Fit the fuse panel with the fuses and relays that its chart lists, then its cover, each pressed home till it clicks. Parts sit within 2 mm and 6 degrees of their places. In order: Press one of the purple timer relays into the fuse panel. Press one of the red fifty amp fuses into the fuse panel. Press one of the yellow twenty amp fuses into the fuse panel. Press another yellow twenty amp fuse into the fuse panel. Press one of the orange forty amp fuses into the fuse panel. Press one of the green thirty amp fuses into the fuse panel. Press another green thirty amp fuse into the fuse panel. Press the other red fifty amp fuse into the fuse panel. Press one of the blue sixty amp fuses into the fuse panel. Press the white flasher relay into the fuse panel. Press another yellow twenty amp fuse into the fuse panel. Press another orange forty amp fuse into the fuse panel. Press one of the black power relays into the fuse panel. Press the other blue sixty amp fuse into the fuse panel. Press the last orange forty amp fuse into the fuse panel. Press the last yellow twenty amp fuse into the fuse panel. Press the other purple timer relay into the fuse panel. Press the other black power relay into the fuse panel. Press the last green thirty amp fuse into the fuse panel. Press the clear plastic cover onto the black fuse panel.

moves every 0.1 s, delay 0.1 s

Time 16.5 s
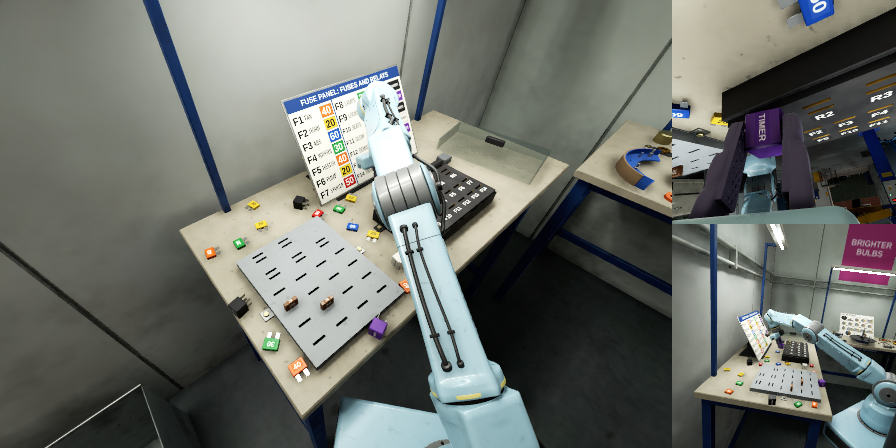C546 R537622405527590465586494550027e529582342 E509546

R518493506485457495500
R519492507483458494500
R519493508480458494500
R519494508478459494500
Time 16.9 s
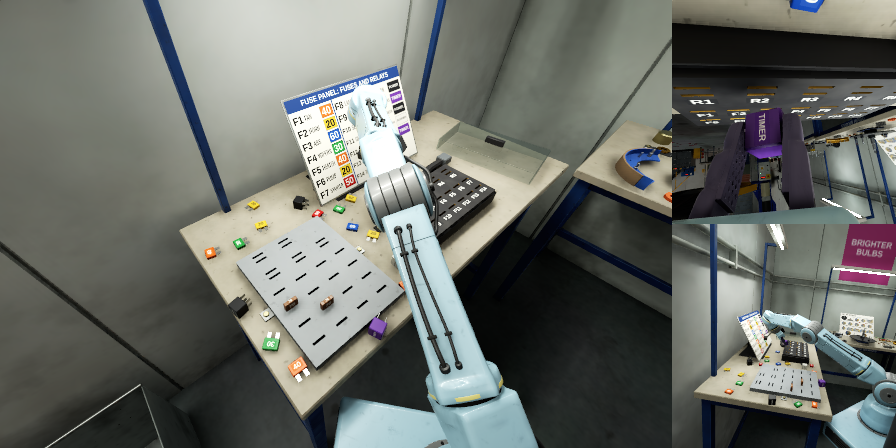C546 R545619407555579473538505592027e525581341 E509546

R520493508477461494500
R520494509474463493500
R522495510472464492500
R523495510469466492500
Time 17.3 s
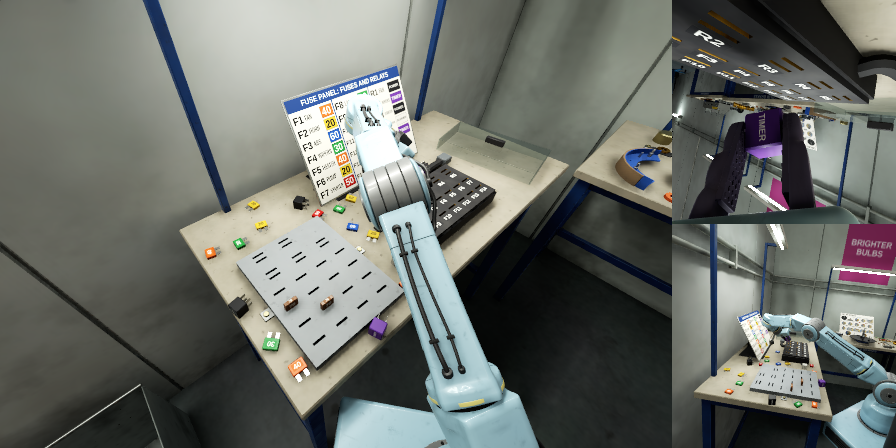C546 R554616411575565486483539591027e523577338 E509546

R523495509467468491500
R523497509466471491500
R521497509464472492500
R520497509464472492500
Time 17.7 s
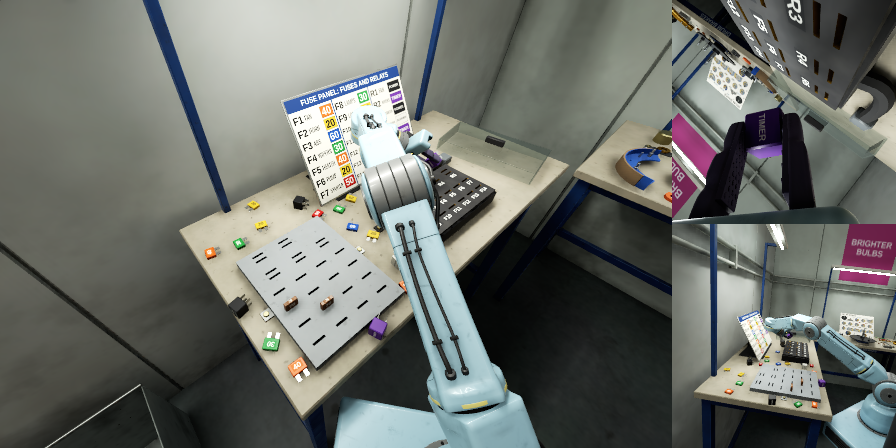C546 R564614415586550497456578545027e524575337 E509546

R518498508464472492500
R517499508464473491500
R516499508465473490500e510487495
R515499508465472490500
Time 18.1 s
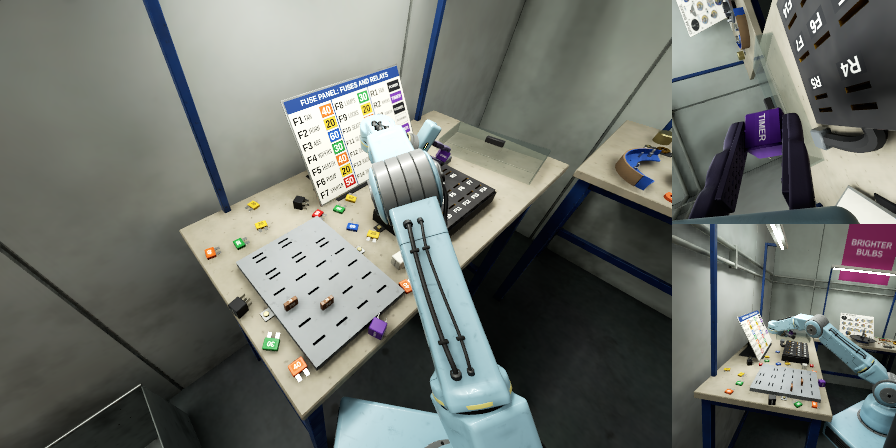C546 R572614419591540510462590478027e527572336 E509546

R514500508466471490500
R513501508466470488500
R513500507467470487500
R512501508468470486500
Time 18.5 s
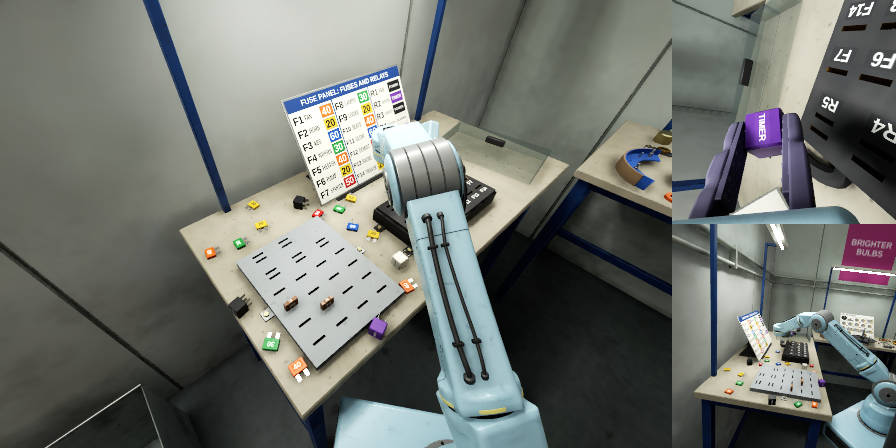C546 R579614423589535530499567425027e531564332 E509546

R511502508470470485500
R510503507472471485500
R508504506475474486500
R507505504482481490500
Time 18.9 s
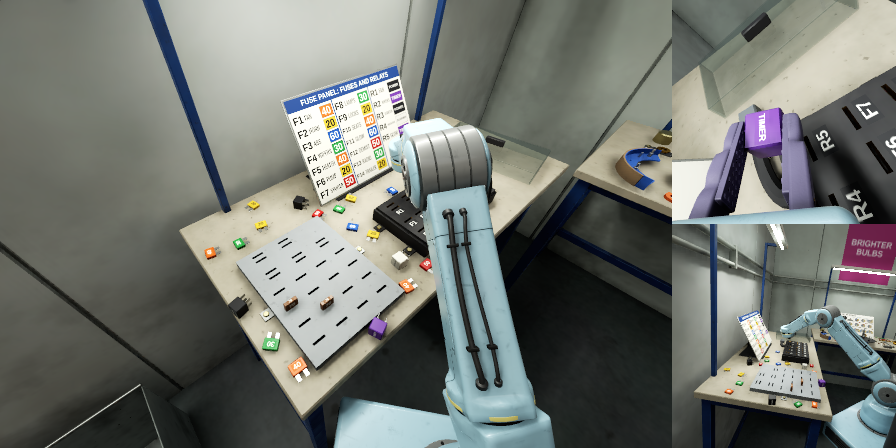C546 R584615426578535552547522415027e536558328 E509546

R504504502490489494500
R502501501496495497500
hold
R500500500500500500500
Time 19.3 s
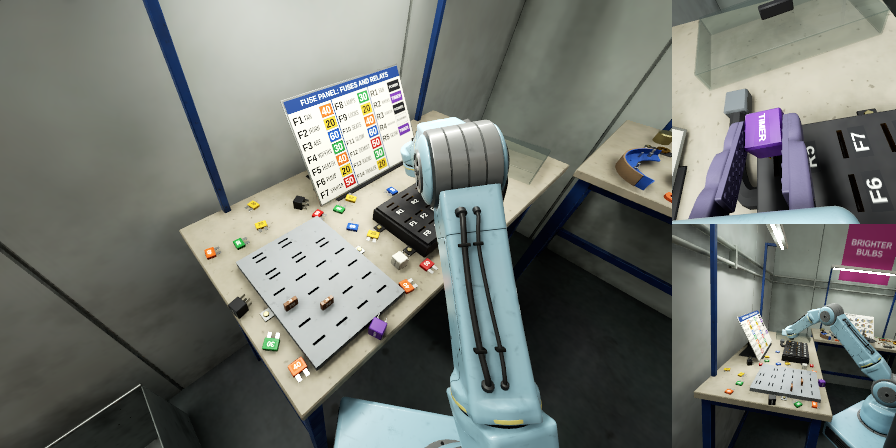C546 R586616427570537560565500424027e539556327 E509546

hold
R498501499
R496502496500501502500
R495501494
R497500496500500502500
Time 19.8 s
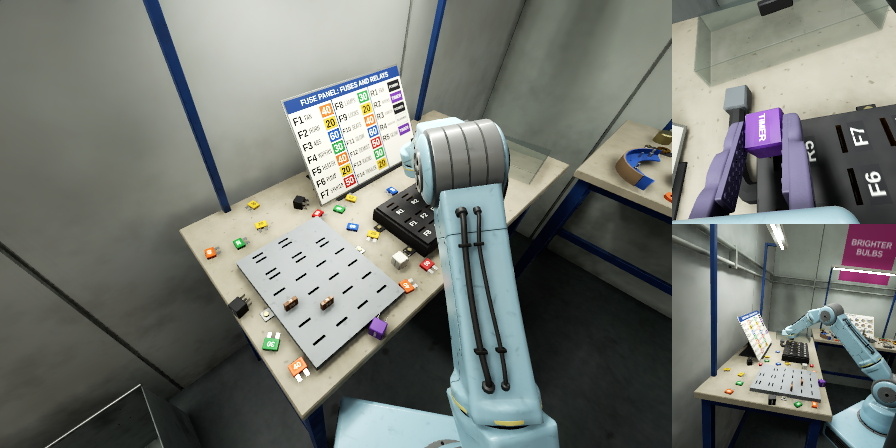C546 R585617426570539560565501424027e539555327 E509546

hold
hold
R500506500
R501512500500501501500
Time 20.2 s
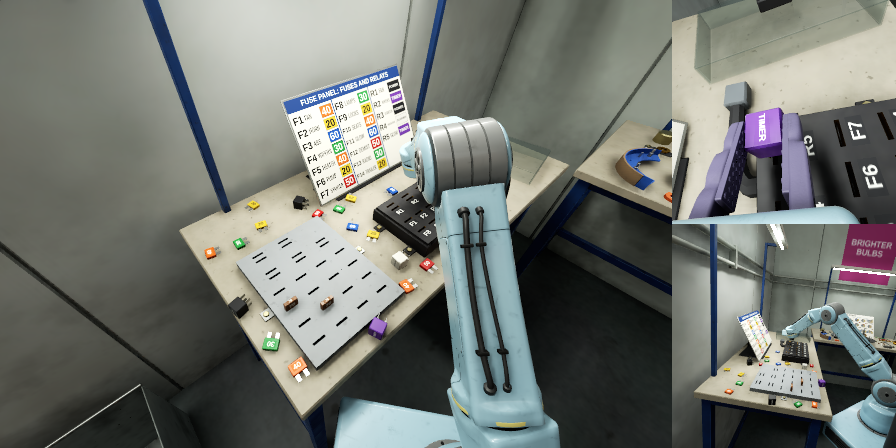C546 R584617425569540560565502424027e539554326 E509546

R501514501
R500513501
R499512500
R499511500
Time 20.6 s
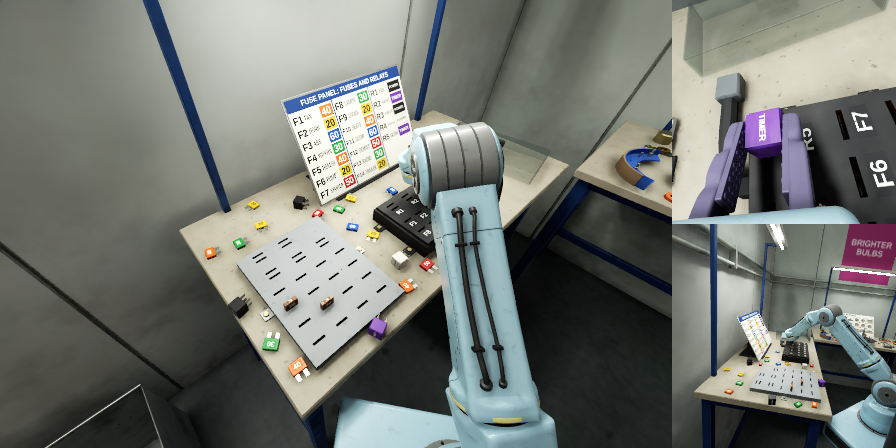C546 R584623426570540559564502423027e538557328 E509546

R500514500498500501500
R500517500497500502500
R500515500
hold
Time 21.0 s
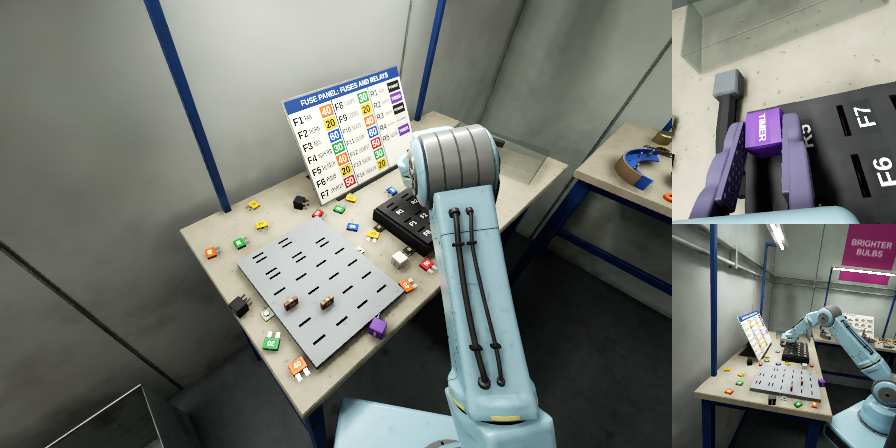C546 R584624426569540560564504423027e538558330 E509546

hold
R499516500
R499518500496500502500
hold
hold
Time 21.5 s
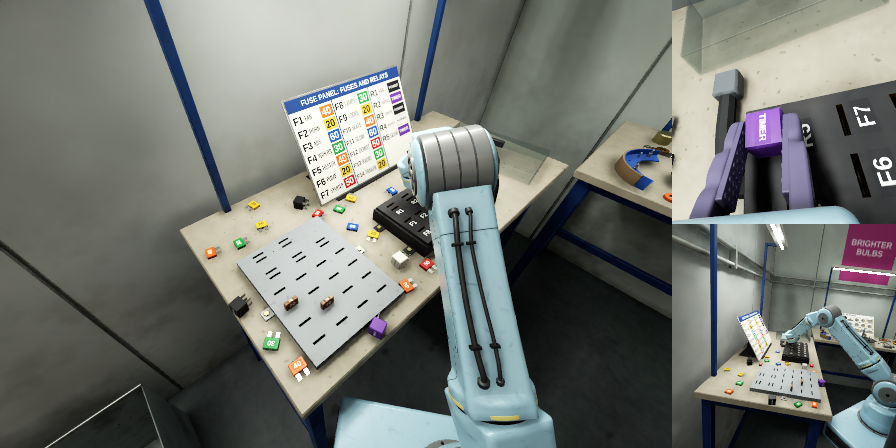C546 R584625426569540560564504424027e538559330 E509546

hold
R499507500497500500500
R499501500498500499510
R499500500
